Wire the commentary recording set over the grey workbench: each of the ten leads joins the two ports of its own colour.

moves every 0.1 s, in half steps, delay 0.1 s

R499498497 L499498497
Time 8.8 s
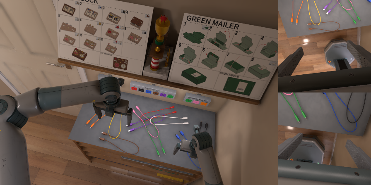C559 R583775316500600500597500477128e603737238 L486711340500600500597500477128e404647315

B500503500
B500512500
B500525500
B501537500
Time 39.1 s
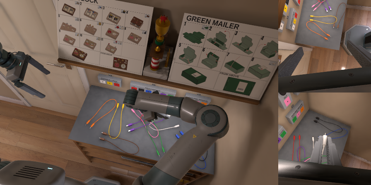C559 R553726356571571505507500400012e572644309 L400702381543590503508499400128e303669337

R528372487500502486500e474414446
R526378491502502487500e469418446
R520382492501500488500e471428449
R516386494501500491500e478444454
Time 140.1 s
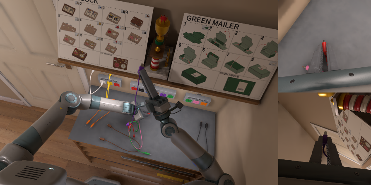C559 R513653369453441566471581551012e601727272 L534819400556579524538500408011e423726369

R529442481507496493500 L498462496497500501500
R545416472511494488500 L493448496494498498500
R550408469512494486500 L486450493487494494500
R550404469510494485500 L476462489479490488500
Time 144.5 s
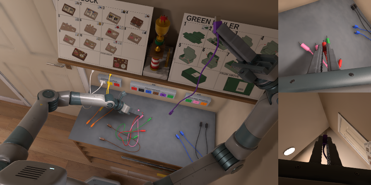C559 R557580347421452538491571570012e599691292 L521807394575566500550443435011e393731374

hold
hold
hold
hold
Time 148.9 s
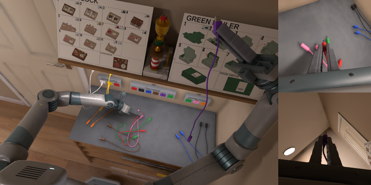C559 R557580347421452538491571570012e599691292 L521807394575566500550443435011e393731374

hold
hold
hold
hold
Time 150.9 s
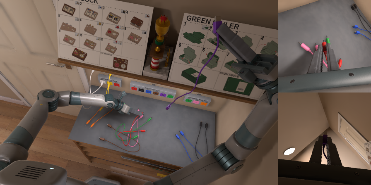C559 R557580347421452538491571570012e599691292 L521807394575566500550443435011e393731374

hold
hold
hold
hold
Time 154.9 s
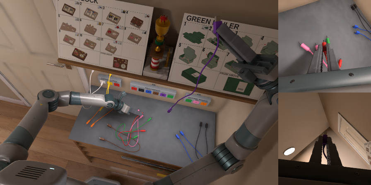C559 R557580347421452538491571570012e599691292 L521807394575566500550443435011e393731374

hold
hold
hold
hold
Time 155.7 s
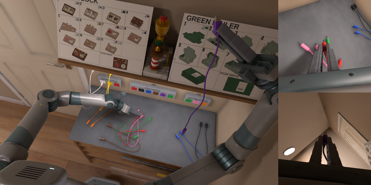C559 R557580347421452538491571570012e599691292 L521807394575566500550443435011e393731374

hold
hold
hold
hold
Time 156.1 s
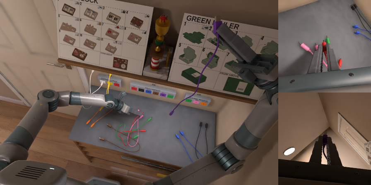C559 R557580347421452538491571570012e599691292 L521807394575566500550443435011e393731374

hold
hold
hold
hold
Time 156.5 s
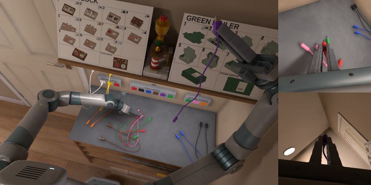C559 R557580347421452538491571570012e599691292 L521807394575566500550443435011e393731374

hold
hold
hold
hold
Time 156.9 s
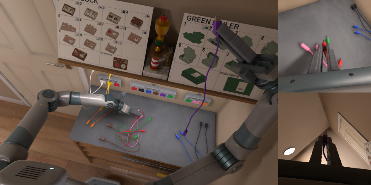C559 R557580347421452538491571570012e599691292 L521807394575566500550443435011e393731374

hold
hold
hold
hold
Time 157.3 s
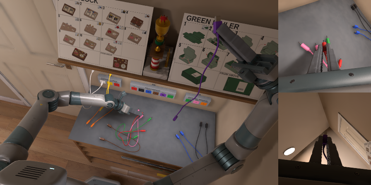C559 R557580347421452538491571570012e599691292 L521807394575566500550443435011e393731374

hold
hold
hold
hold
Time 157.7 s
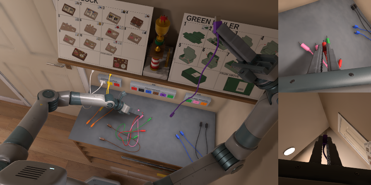C559 R557580347421452538491571570012e599691292 L521807394575566500550443435011e393731374

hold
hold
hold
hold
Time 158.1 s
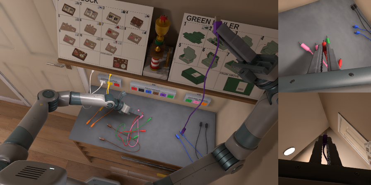C559 R557580347421452538491571570012e599691292 L521807394575566500550443435011e393731374

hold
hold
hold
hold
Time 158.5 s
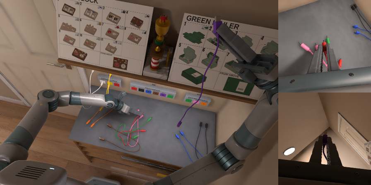C559 R557580347421452538491571570012e599691292 L521807394575566500550443435011e393731374

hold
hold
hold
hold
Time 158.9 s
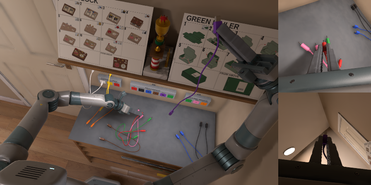C559 R557580347421452538491571570012e599691292 L521807394575566500550443435011e393731374

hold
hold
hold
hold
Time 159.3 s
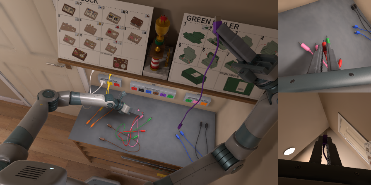C559 R557580347421452538491571570012e599691292 L521807394575566500550443435011e393731374

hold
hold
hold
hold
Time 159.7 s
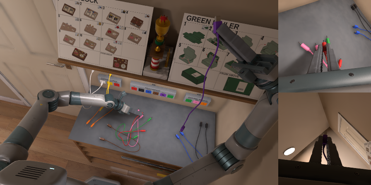C559 R557580347421452538491571570012e599691292 L521807394575566500550443435011e393731374

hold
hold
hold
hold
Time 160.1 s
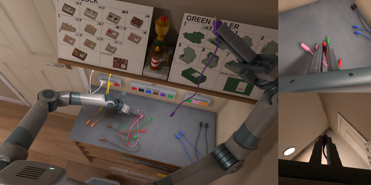C559 R557580347421452538491571570012e599691292 L521807394575566500550443435011e393731374

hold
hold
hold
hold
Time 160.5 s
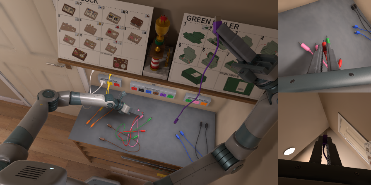C559 R557580347421452538491571570012e599691292 L521807394575566500550443435011e393731374

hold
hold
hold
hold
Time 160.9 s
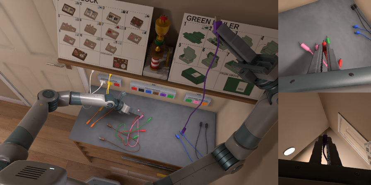C559 R557580347421452538491571570012e599691292 L521807394575566500550443435011e393731374

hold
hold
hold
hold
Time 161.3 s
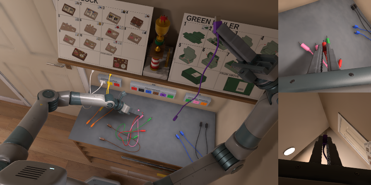C559 R557580347421452538491571570012e599691292 L521807394575566500550443435011e393731374

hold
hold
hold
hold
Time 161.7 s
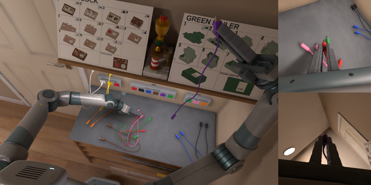C559 R557580347421452538491571570012e599691292 L521807394575566500550443435011e393731374

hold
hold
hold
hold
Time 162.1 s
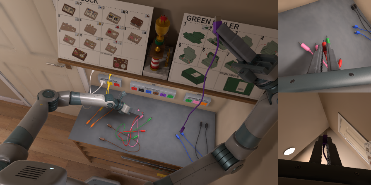C559 R557580347421452538491571570012e599691292 L521807394575566500550443435011e393731374

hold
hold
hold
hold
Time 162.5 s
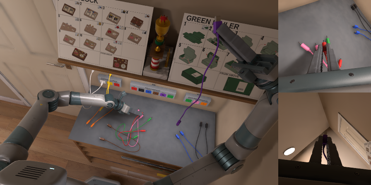C559 R557580347421452538491571570012e599691292 L521807394575566500550443435011e393731374

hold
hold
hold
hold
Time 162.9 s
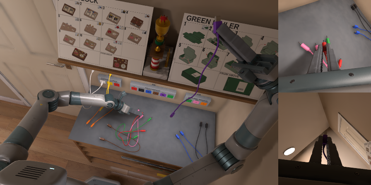C559 R557580347421452538491571570012e599691292 L521807394575566500550443435011e393731374

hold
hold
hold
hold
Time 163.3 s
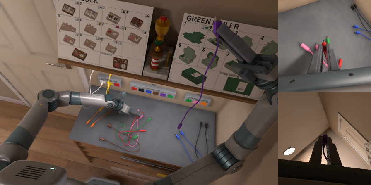C559 R557580347421452538491571570012e599691292 L521807394575566500550443435011e393731374

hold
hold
R491530503504500508500e505548496
R487564508508500517500
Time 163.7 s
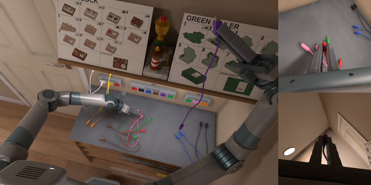C559 R557581347422451538490570570012e599692292 L521807394575566500550443435011e393731374

R483594510508502524500e494642498
R486602507508502527500e477656513
R485610504508502527500e456666526
R485616504507502529500e441676523
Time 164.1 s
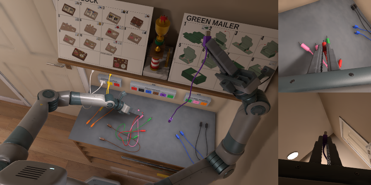C559 R555598349431438537481565574012e597718292 L521807394575566500550443435011e393731374

R488620504507502529500e431674514
R489622505507502529500e422666505
R491620506507500526500e414654503
R493616510505500525500
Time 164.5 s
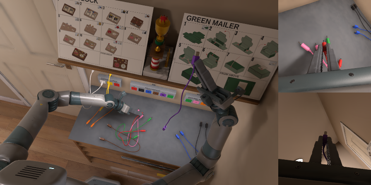C559 R554620350444425535471558577012e585747292 L521807394575566500550443435011e393731374

R493610514504500519500
R492608516502502516500
R492604516501502510500
R492600516498502506500
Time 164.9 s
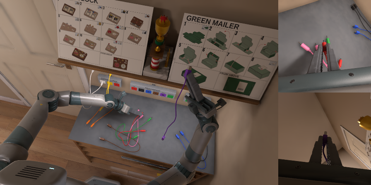C559 R553640353453419535466553578012e569768291 L521807394575566500550443435011e393731374

R494598516496500502500e439566476
R494598516493500500500
R499598512491500499500
R503596507491500499500
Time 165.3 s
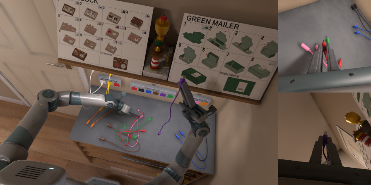C559 R553657356454420538466555576012e559779286 L521807394575566500550443435011e393731374

R509596504491500499500
R514596500489502498500
R523596498489502495500
R529598493487502494500
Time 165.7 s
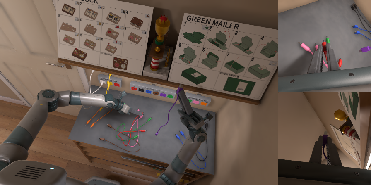C559 R556675357454423543467560573012e553786277 L521807394575566500550443435011e393731374

R534600492484500492500e506514434
R537606491481500489500e519508426
R541608489476502486500
R544612488471502483500
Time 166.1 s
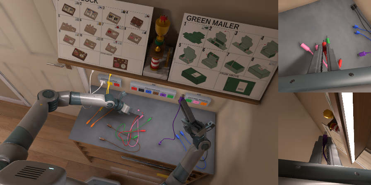C559 R564696356449432553472572564012e555788264 L521807394575566500550443435011e393731374

R543616490467502480500
R539618495464502478500
R532622502461504479500
R524622511460504478500
